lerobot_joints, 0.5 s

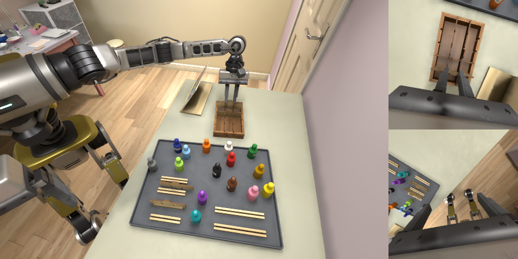R joints 115 11 -90 86 114 -96 76, 403 16 267, 0 0 -100, 0 -100 0, 110. L joints -45 68 62 73 -93 97 -81, 246 649 76, 20 -20 -96, -72 -69 0, 23. Torso joints 376. Base. Camera 623 184 560, -54 38 -75, 62 79 -4
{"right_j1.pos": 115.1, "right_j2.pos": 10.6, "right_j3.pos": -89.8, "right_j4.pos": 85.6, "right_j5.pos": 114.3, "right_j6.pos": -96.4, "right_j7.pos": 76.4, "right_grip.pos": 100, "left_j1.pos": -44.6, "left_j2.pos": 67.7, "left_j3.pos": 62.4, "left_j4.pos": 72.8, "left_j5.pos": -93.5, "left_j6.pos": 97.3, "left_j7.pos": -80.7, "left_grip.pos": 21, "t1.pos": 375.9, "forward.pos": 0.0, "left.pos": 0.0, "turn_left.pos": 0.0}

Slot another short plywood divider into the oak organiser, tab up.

{"right_j1.pos": 115.1, "right_j2.pos": 10.6, "right_j3.pos": -89.8, "right_j4.pos": 85.6, "right_j5.pos": 114.3, "right_j6.pos": -96.4, "right_j7.pos": 76.4, "right_grip.pos": 100, "left_j1.pos": -44.4, "left_j2.pos": 67.5, "left_j3.pos": 61.2, "left_j4.pos": 72.6, "left_j5.pos": -93.4, "left_j6.pos": 96.3, "left_j7.pos": -81.0, "left_grip.pos": 0, "t1.pos": 375.9, "forward.pos": 0.0, "left.pos": 0.0, "turn_left.pos": 0.0}
